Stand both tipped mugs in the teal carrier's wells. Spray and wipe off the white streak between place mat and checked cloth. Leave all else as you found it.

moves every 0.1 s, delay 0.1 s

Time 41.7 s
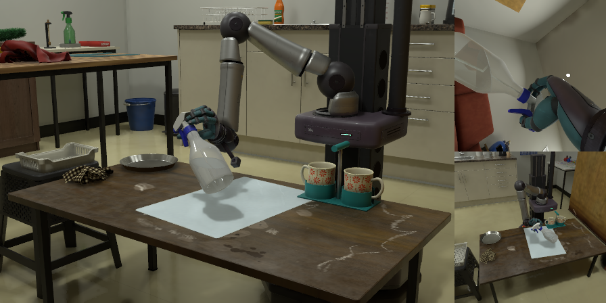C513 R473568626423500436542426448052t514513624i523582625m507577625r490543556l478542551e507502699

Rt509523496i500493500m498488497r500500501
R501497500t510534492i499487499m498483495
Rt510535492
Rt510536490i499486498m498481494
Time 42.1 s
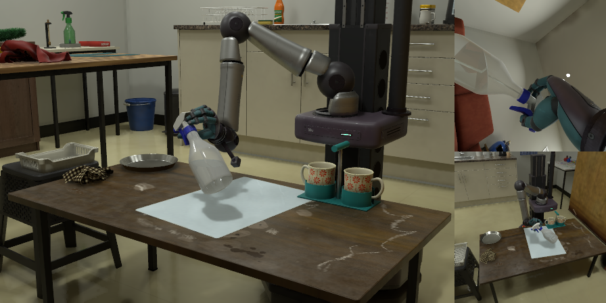C513 R473568626423500436542426448046t515516624i523579625m507575625r490543556l478542551e507502699

Rm498481494r500500499
Ri500487498m497480494
hold
hold
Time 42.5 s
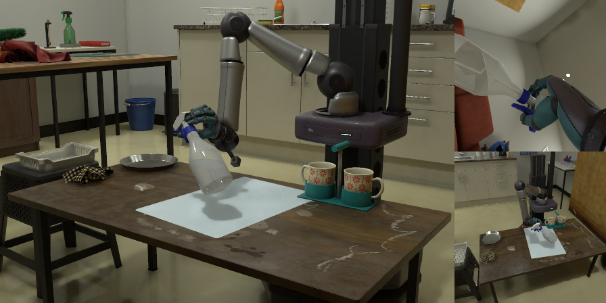C513 R473568626423500436542426448043t515517624i522577625m508574625r490543556l478542551e507502699

hold
hold
R505499497499499500500
R512499493501497501500t509529493i500491499m498485496
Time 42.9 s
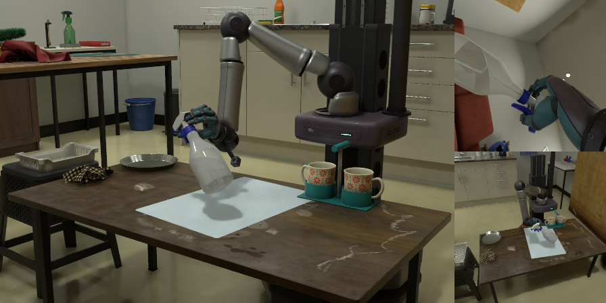C513 R473568626423500436542426448043t515517624i522577625m507573625r490543556l478542551e507502699

R523499486503494503500t509525494i501494499m498487496
R532498480505491504500t508522496i501495500m498489497
R539498474506489505500t508520496i501496500
R543497471507488505500t508519496m498490497e507486477
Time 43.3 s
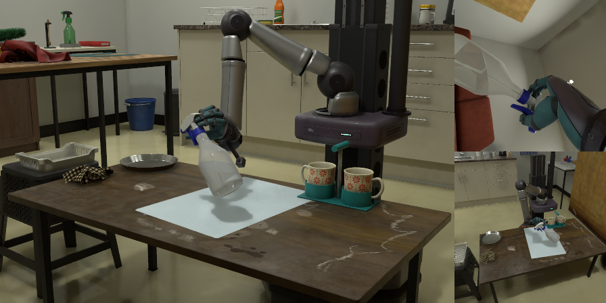C513 R481568621428501431549430448046t515515625i523579625m507574626r490543556l478542551e508501697

R544496470507488506500t508519496i500496499m498490497
R544496470507488506500t507518497
R543495469506489507500m498491497
R543495468506489507500t506518498i501496500
